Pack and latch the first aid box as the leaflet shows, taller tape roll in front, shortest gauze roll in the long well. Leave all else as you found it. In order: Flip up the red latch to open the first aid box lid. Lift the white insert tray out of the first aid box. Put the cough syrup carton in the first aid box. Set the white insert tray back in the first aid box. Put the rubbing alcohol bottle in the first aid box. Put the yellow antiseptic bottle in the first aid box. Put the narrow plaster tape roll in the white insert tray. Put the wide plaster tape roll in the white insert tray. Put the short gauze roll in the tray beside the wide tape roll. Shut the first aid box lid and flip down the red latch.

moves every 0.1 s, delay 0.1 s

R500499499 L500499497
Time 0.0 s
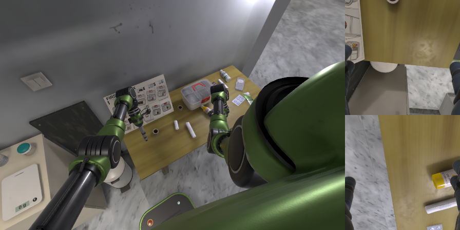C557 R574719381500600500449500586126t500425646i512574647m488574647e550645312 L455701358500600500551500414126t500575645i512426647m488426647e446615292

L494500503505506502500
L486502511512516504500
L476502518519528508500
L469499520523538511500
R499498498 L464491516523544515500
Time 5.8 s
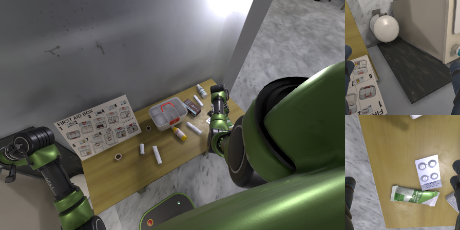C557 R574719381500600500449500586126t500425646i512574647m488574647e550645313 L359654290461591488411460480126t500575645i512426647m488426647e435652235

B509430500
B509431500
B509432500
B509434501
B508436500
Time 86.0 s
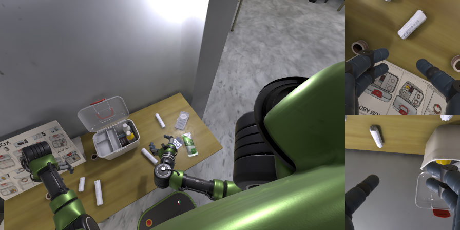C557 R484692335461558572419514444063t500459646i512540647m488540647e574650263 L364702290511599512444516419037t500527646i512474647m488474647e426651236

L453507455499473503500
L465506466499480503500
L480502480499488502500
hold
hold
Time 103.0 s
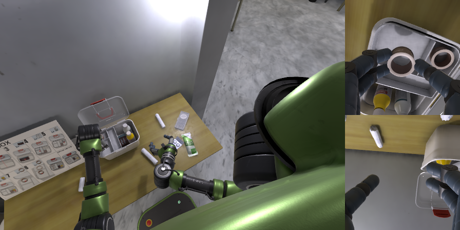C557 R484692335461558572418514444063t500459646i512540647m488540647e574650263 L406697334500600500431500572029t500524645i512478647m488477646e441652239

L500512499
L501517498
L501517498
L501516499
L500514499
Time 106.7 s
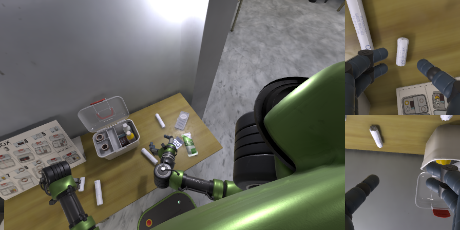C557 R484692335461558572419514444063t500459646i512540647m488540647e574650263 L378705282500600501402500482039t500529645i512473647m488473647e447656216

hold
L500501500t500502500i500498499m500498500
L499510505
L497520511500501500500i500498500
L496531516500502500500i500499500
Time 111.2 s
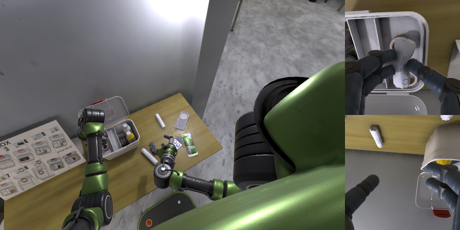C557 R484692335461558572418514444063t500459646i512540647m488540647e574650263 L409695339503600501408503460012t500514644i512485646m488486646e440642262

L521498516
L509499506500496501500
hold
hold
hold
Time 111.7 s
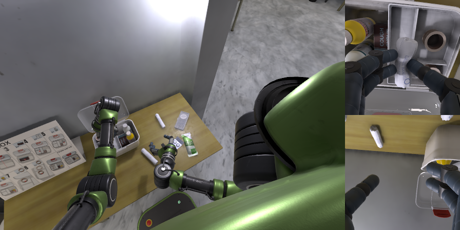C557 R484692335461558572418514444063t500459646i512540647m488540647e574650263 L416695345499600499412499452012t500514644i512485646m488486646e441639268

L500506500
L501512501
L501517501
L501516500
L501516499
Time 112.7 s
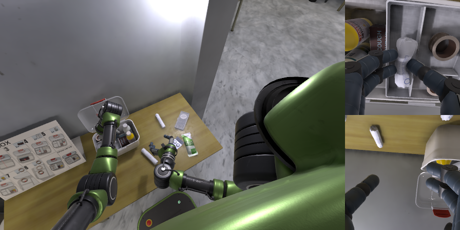C557 R484692335461558572418514444063t500459646i512540647m488540647e574650263 L416704345500600499412499452012t500514644i512485646m488486646e441638269

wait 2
Lt500496499i500504499m500504499
Lt500501500i500499500m500499500
Lt500506501i500495500m500495500
Lt500508501i500494500m500493500
Lt500507501i500494500m500494500
hold
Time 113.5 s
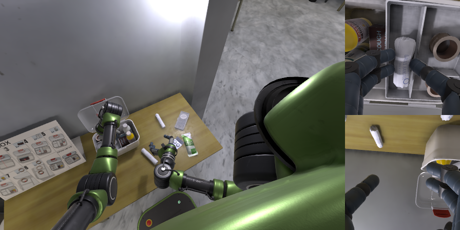C557 R484692335461558572418514444063t500459646i512540647m488540647e574650263 L416705345500600500412500452023t500520645i512481646m488481646e441638269

L500497499t500501501i500499501m500499501
L500491499
L499483500503499500500t500499500i500501500
L498474501508497500500
L497466503517490499500
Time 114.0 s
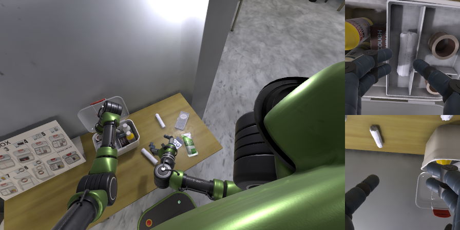C557 R484692335461558572418514444063t500459646i512540647m488540647e574650263 L416701346500600501413500452027t500523646i512479647m488478647e441640267

L495460507527482498500
L494457510535474496500
L493456513538468494500
L494455516538464491500
L494455518536461489500
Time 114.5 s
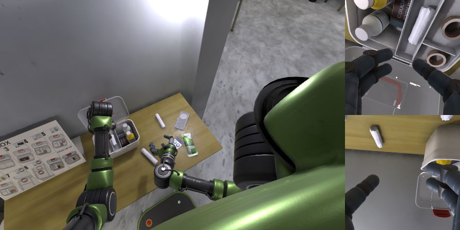C557 R484692335461558572419514444063t500459646i512540647m488540647e574650263 L414684351497590543433530432027t500522645i512479647m488479647e441647255

L495454519534459486500
L496453520532457484500
L495453521529457482500
L493455524526457480500
L492460523522462480500
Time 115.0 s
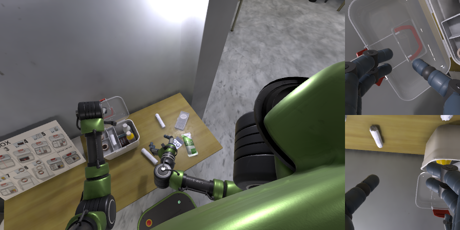C557 R484692335461558572418514444063t500459646i512540647m488540647e574650263 L411663361475564573489573432027t500522645i512479647m488479647e440647254

L493469520517469483500
L495480514511480488500
L497490507506489493500
hold
hold
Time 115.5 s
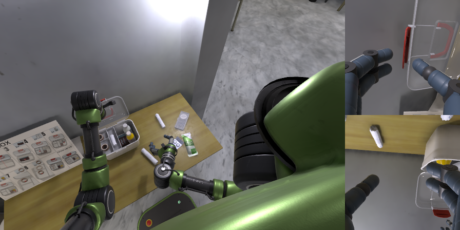C557 R484692335461558572418514444063t500459646i512540647m488540647e574650263 L409653368461556573527583451027t500522645i512479647m488479647e439644259

hold
hold
L498503503496501499500t500499500i500501500m500502500
L496508507493501497500t500495499i500503499m500504499
L494511511492500497500t500499500i500501500m500501500
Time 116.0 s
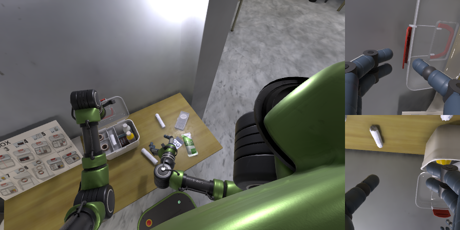C557 R484692335461558572418514444063t500459646i512540647m488540647e574650263 L408654369462559571528581448024t500521645i512480646m488480647e439643261

L493513511493500497500t500496499i500503499m500504499
L494512511t500499500i500502500m500502500
L494511510498500499500t500498500i500501500
L496509508t500496499i500503500m500504499
L497506505t500500501i500499500m500501500
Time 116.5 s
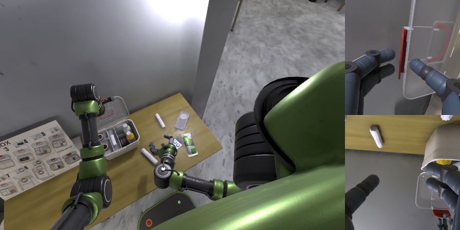C557 R484692335461558572418514444063t500459646i512540647m488540647e574650263 L406660374463564567530577443018t500518645i512482646m488483646e437639267

L498503503t500497499i500502499m500503499
Lt500502501i500500501m500499501
hold
L500499498i500500501
Lm500499500
Lt500496500i500505500m500505500
Lt500495500
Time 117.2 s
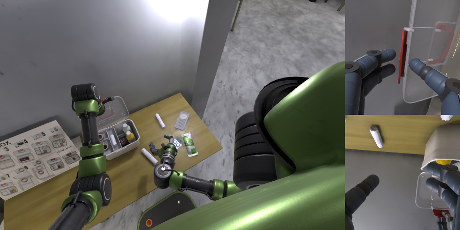C557 R484692335461558572418514444063t500459646i512540647m488540647e574650263 L405661375463564567530577443018t500518646i512483647m488483647e437639267

Lt500495500i500505500m500505500
Lt500495500i500506500m500506500
Lt500495500i500506500m500506500
Lt500495500i500506500m500506500
Lt500495500i500506500m500506500
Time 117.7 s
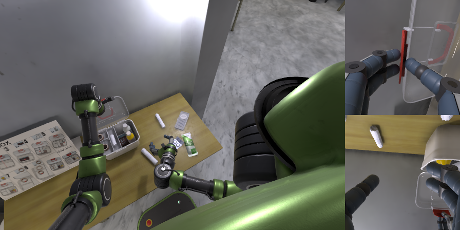C557 R484692335461558572418514444063t500459646i512540647m488540647e574650263 L405661375463564567530577443003t500511646i512491647m488491647e437639267

Lt500497499i500502499m500502499
Lt500495497i500504497m500504497
Lt500494496m500504497
Lt500491496i500508497m500508497
Lt500490496
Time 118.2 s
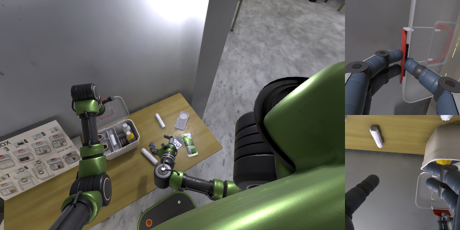C557 R484692335461558572418514444063t500459646i512540647m488540647e574650263 L405661375463564567530577443000t500509645i512492646m488493647e437639267

L501498498m500509497
L504498493502500501500i500508497
L507496486504500501500
L512495477506500503500
L517495469508499504500
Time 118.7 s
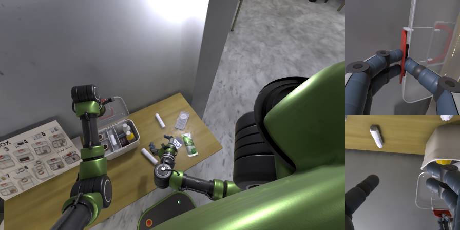C557 R484692335461558572418514444063t500459646i512540647m488540647e574650263 L406660372463562569530578445000t500509645i512493647m488493647e438642263

L522498459511499506500
L527502452513500507500
L529507447515500508500
L530513446516500509500
L529520447516500509500
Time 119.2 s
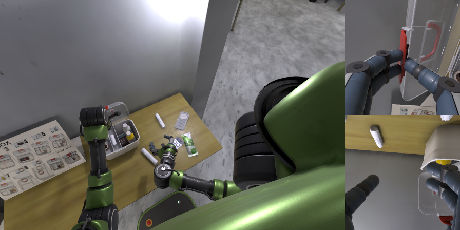C557 R484692335461558572419514444063t500459646i512540647m488540647e574650263 L416660355457546578522589460000t500509645i512493647m488493647e445653235

L528527449515500509500
L526533452515500508500
L524539455515500508500
L521544459515500508500
L519549463515500509500
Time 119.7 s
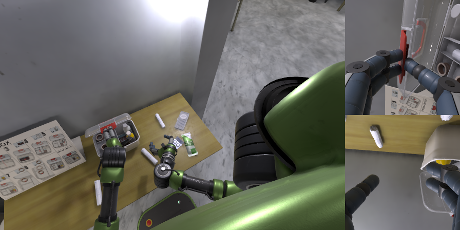C557 R484692335461558572419514444063t500459646i512540647m488540647e574650263 L427673335452521585510598481000t500509645i512493647m488493647e446655203

L516552468515500509500
L514554474514500508500
L511550480512501506500
L508544486510502505500
L506534491508502504500
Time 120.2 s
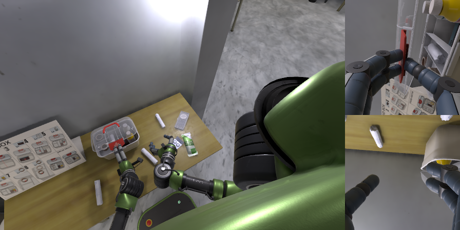C557 R484692335461558572419514444063t500459646i512540647m488540647e574650263 L433694323451498587499600502000t500509645i512493647m488493647e442653194

L504526495506501503500
L503518497504500502500
L502513498
L501509498502500501500
L501508499502500501500
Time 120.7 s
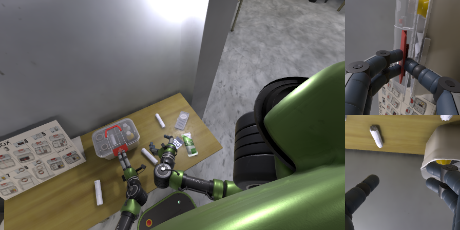C557 R484692335461558572418514444063t500459646i512540647m488540647e574650263 L435703321452489587495599509000t500509645i512493647m488493647e442653197

L500507499
L500505499
L500504499501500500500
L500503499
L500503499501500501500
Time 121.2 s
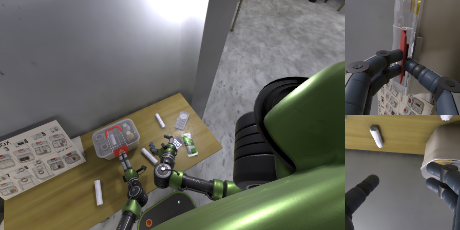C557 R484692335461558572418514444063t500459646i512540647m488540647e574650263 L435706321452487587494599511000t500509645i512493647m488493647e442654198

L500502499
hold
hold
hold
Lt500496498i500504498m500505498
Lt500499500i500501500m500501500
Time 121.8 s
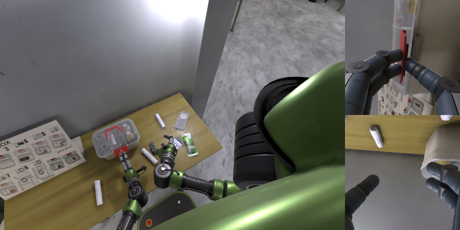C557 R484692335461558572418514444063t500459646i512540647m488540647e574650263 L435707321452486587493599512000t500509645i512493647m488493647e442654199

Lt500502500i500498500m500498500
Lt500503500i500497500m500497500
Lt500504500i500496500m500496500
Lt500508500i500492500m500491500
Li500491500m500491500
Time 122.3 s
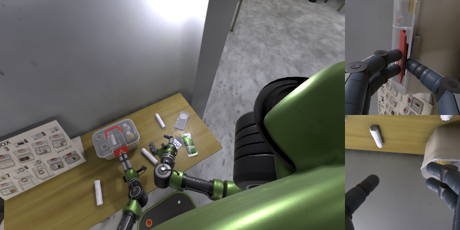C557 R484692335461558572418514444063t500459646i512540647m488540647e574650263 L435707321452486587493599512006t500513645i512490647m488490647e442654198

hold
hold
hold
L500500499497500498500
L499500498492499496500
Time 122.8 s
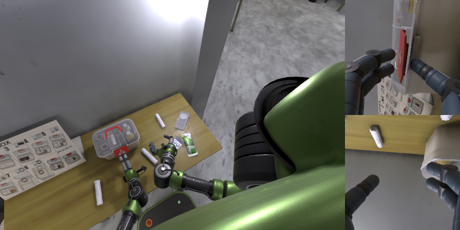C557 R484692335461558572418514444063t500459646i512540647m488540647e574650263 L435707321452486587493599512020t500519646i512482647m488482647e442654198

L499500497485499492500
L500500496478499488500
L502503496475500486500
L505506496476501486500
L505511499482501489500
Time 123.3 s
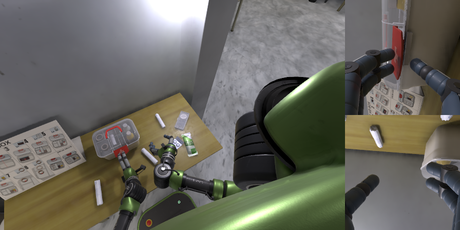C557 R484692335461558572418514444063t500459646i512540647m488540647e574650263 L435708320451516586507599486020t500519646i512481647m488482647e443653195

L503514502489501493500
L499516505
L496517507
L495515509
L494511509
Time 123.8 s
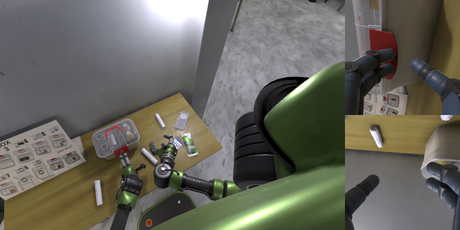C557 R484692335461558572418514444063t500459646i512540647m488540647e574650263 L435715321454531583515595473021t500519646i512481647m488482647e444654199

L495507507
L497504505
L499502503
hold
hold
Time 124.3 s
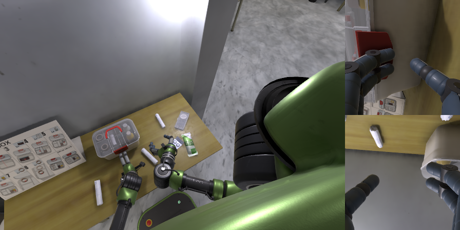C557 R484692335461558572418514444063t500459646i512540647m488540647e574650263 L433718324454531583515595473021t500519646i512481647m488482647e445655202

hold
L504496489t500508500i500493500m500493500
L508491478499500499500t500516500i500484500m500484500
L510480463496500498500t500519500i500481500m500481500
L509469454494500496500
L507460447492500495500m500493499
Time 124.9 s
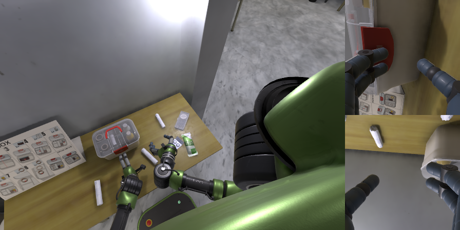C557 R484692335461558572419514444063t500459646i512540647m488540647e574650263 L436714316455534582516594470051t500535646i512467647m488467647e443652192

L505457446491500495500
L503462453492500496500
L502470465494500497500m500499500
L501482480496500498500
L501492491
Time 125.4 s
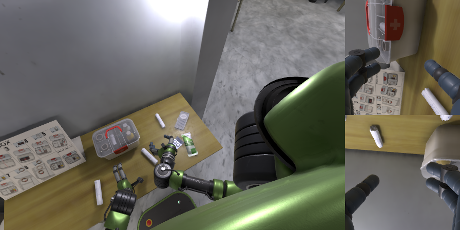C557 R484692335461557572419514444063t500459646i512540647m488540647e574650264 L438699296458546578522589460060t500539646i512462647m488462647e438646176

hold
hold
hold
hold
hold
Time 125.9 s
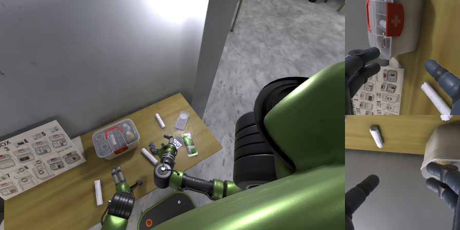C557 R484692335461558572418514444063t500459646i512540647m488540647e574650263 L438698295458547577523588459060t500539646i512462647m488462647e438646176

hold
hold
hold
hold
hold
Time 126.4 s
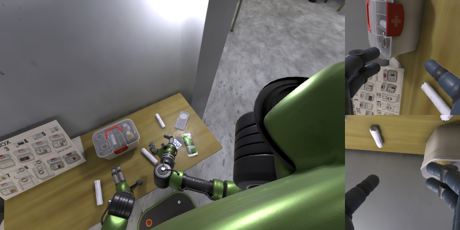C557 R484692335461558572418514444063t500459646i512540647m488540647e574650263 L438698295458547577523588459060t500539646i512462647m488462647e438646176

done
